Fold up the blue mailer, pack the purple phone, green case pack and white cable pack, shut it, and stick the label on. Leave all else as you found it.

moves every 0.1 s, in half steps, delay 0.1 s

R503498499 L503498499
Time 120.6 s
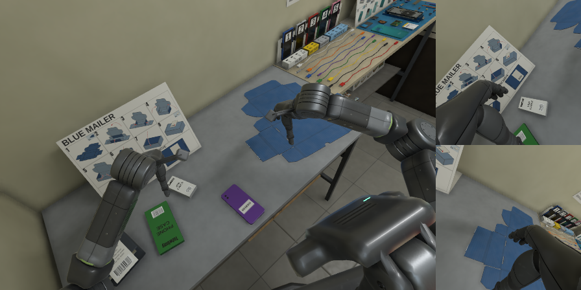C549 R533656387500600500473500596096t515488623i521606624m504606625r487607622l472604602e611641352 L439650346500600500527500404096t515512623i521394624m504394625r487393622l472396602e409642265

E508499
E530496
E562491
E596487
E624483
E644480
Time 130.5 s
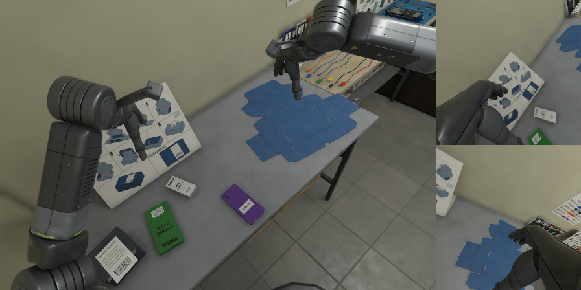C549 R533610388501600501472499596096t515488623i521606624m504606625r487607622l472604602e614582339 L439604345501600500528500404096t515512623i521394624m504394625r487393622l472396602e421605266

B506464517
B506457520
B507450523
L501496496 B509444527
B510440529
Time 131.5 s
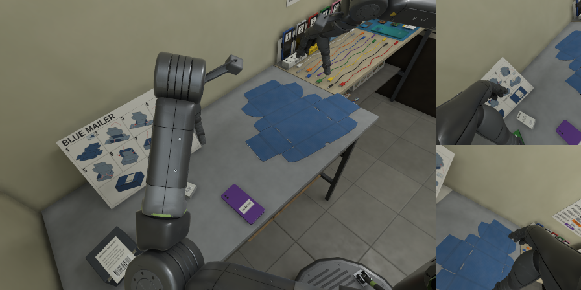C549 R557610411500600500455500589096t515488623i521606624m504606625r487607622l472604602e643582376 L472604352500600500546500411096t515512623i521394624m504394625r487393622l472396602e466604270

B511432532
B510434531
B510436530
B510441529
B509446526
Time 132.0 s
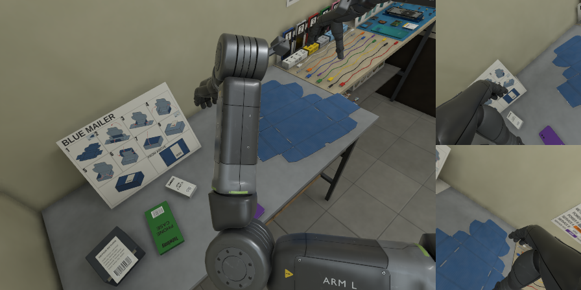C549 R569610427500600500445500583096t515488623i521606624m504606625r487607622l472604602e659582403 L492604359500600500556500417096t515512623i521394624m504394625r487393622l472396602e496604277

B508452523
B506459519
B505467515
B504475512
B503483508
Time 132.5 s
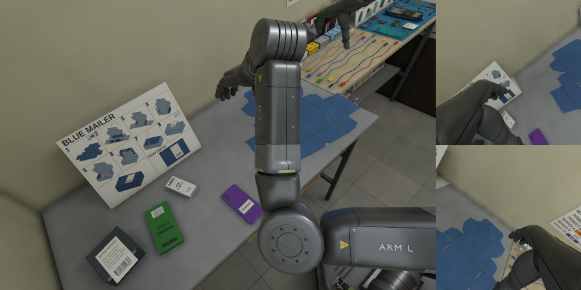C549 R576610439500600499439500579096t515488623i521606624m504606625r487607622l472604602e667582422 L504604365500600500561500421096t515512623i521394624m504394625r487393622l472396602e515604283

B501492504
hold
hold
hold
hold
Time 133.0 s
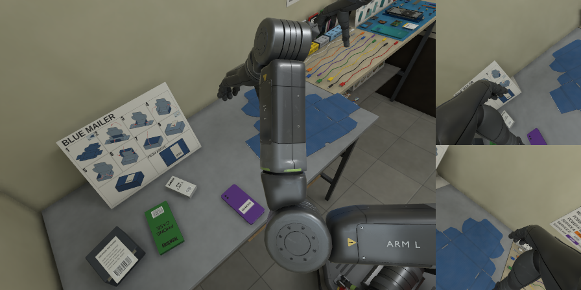C549 R576610439500600500438500578096t515488623i521606624m504606625r487607622l472604602e668582425 L505604365500600500562500422096t515512623i521394624m504394625r487393622l472396602e518604284

hold
hold
hold
hold
hold
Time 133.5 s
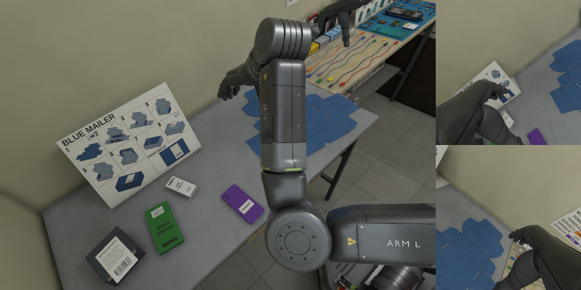C549 R576610440500600500438500578096t515488623i521606624m504606625r487607622l472604602e668582425 L505604365500600500562500422096t515512623i521394624m504394625r487393622l472396602e518604285

R501498498
R498502496498500503500
R492506491494498508500
R482512483490498513500
R475516477488496516500
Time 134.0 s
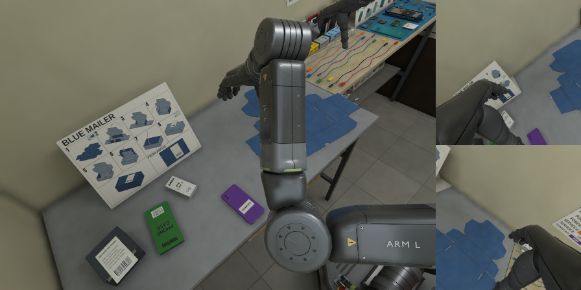C549 R575611438497600497437500578096t515488623i521606624m504606625r487607622l472604602e668583425 L505604365500600500562500422096t515512623i521394624m504394625r487393622l472396602e518604285

R468520469484496520500
R463522463479496527500
R458524456474496530500
R453522450469498536500
R452518444463498540500
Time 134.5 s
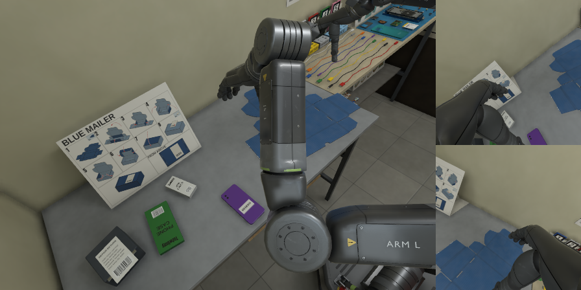C549 R564616429478595480435501576096t515488623i521606624m504606625r487607622l472604602e668591426 L505604365500600500562500422096t515512623i521394624m504394625r487393622l472396602e518604285

R453512440458498543500
R456504437451500545500e508562496
R460496435445502546500e508564493
R466486437440502550500e513570490
R475474444433504552500e514580486
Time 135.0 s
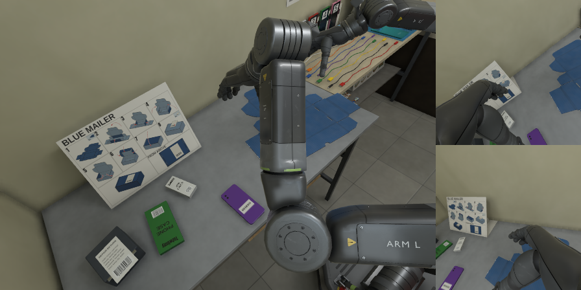C549 R551617413447566447434506574096t515488623i521606624m504606625r487607622l472604602e669605425 L505604365500600500562500422096t515512623i521394624m504394625r487393622l472396602e518604285

R487458449421506555500e519582482
R499434453402504552500e517578478
R511408463382500549500e516568477
R525394484370496545500e511560476
R534398515366494539500e510556477
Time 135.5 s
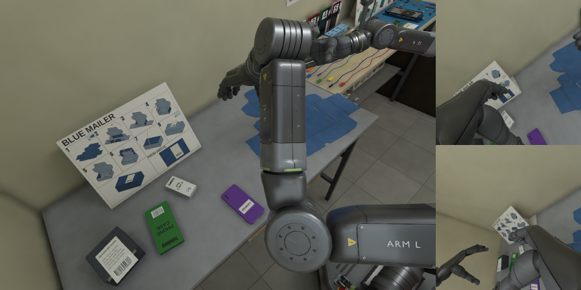C549 R549599401432484428428533561096t515488623i521606624m504606625r487607622l472604602e673624421 L505604365500600500562500422096t515512623i521394624m504394625r487393622l472396602e518604284

R544408545363494537500e510554475
R550426575362494536500e511554473
R555452598359496536500
R559486616357496535500
R561518623356494533500
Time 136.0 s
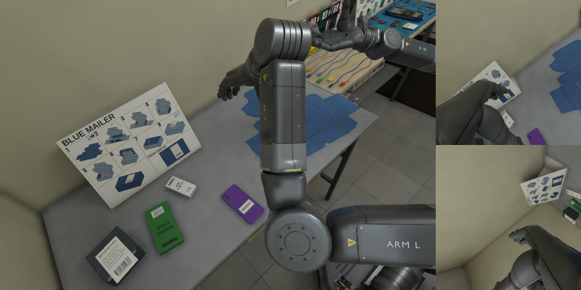C549 R561579420452412496412548503096t515488623i521606624m504606625r487607622l472604602e677636415 L505604365500600500562500422096t515512623i521394624m504394625r487393622l472396602e518604285

R557548622360494532500
R549570608366494527500
R538586587376494524500e511530476
R529598566381494521500e507526478
R521606545385494519500
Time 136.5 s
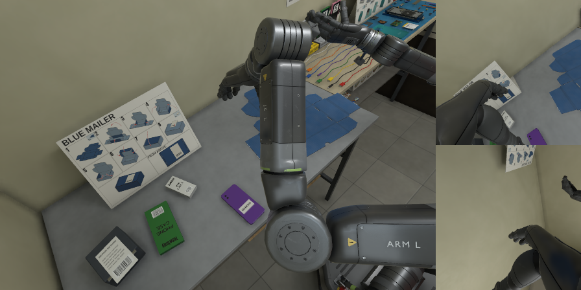C549 R573595450468452582406503465096t515488623i521606624m504606625r487607622l472604602e681646409 L505604365500600500562500422096t515512623i521394624m504394625r487393622l472396602e518604285

R516608525389494517500
R512612507393494512500
R509608492401496506500
R508602481408496496500e511492509
R508594471416498490500e511480519
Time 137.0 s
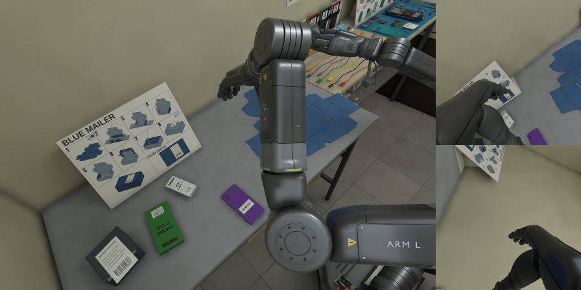C549 R576626454465531588409465477096t515488623i521606624m504606625r487607622l472604602e684650405 L505604365500600500562500422096t515512623i521394624m504394625r487393622l472396602e518604285

R511588463423498485500e514474524
R518580458430500482500e511474522
R523572455434500480500e511476522
R527562453439502480500e509476520
R530552452445502479500e508478516
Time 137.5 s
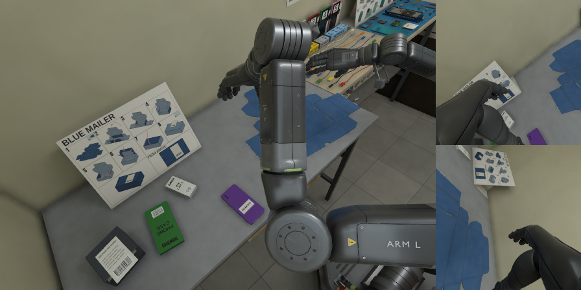C549 R579649443473581552405470498096t515488623i521606624m504606625r487607622l472604602e687645409 L505604365500600500562500422096t515512623i521394624m504394625r487393622l472396602e518604285

R532544454451502479500e507480513
R532534456455502480500e506482512
R532528459461504482500e506484512
R530522462465504483500e504486511
R526516467472502483500e503488510
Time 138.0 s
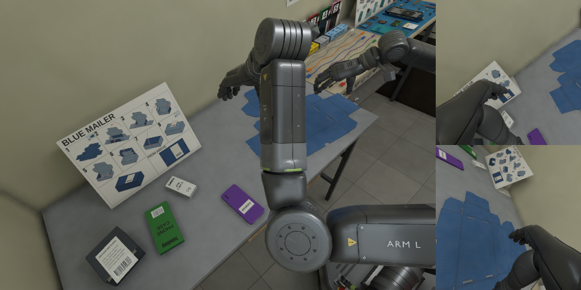C549 R587660431490598517401488509096t515488623i521606624m504606625r487607622l472604602e689641413 L505604365500600500562500422096t515512623i521394624m504394625r487393622l472396602e518604285

R523510475477502487500e502488507
R519506479483502489500e503492505
R514504486488500493500e502494504
R510502490492500497500
hold
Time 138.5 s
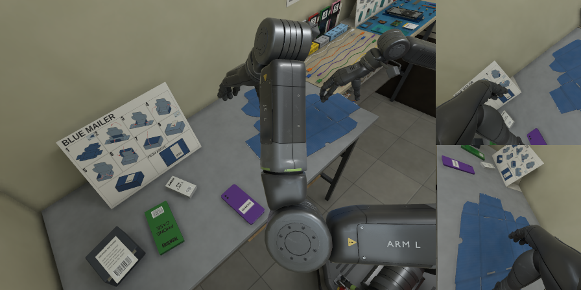C549 R592663425500600501401500511096t515488623i521606624m504606625r487607622l472604602e690639414 L505604365500600500562500422096t515512623i521394624m504394625r487393622l472396602e518604285

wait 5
R501496498
hold
hold
hold
R510502513505512497500t500505501i500495501m500495500r500495500l500497502 L513532523500502500500t500496501i500505501m500505500r500505500l500503502
R517506527509526492500 L524566544500506500500
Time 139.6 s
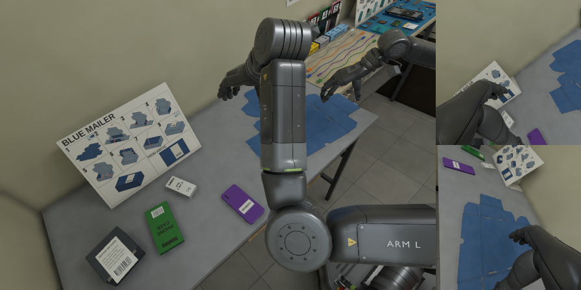C549 R592662425500600500401500512096t515488623i521606624m504606625r487607622l472604602e690638414 L505604365500600500562500422096t515512623i521394624m504394625r487393622l472396602e518604285

R520510536513534490500t500504501i500495501m500495500r500495500l500497502 L531588561498508499500i500505501m500505500r500505500l500503502
R517510536513534490500t500504501m500499500r500497500l500497501 L530584559500506500500t500496501m500501500r500503500l500503501
R518510535512532492500t500509502i500496501m500499500l500498501 L530586559500506500500t500491502i500504501m500501500l500502501
R518510535512532492500t500502500i500499500 L529586556500506500500t500497501i500501500
R518510535515534491500t500504500i500498500m500498500 L529586556500506500500t500495501i500502500m500502500
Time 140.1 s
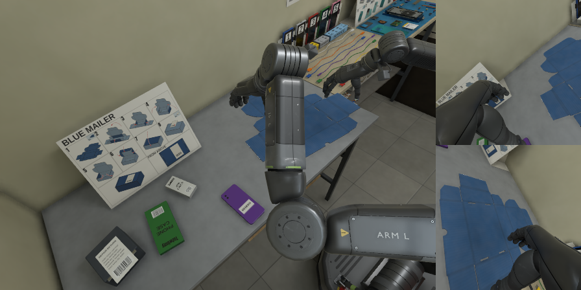C549 R596665433508599508407505536089t515496625i521599626m504601625r488600622l472599605e690638414 L511623378500600499558499419090t515505625i521401626m504399625r488400622l472401605e521614291

R517510534515534491500t500496499i500502499 L530584559500506500500t500493501i500503501m500503500
R517510534513534490500m500499500 L530586559500506500500t500491501i500504501
R517510536513532490500 L530586559500506500500t500506498i500498499m500499500
R517510536513534490500 L528586558500508500500t500509498i500496499m500499500
R518510535513534490500 L528584558500508500500e526528538
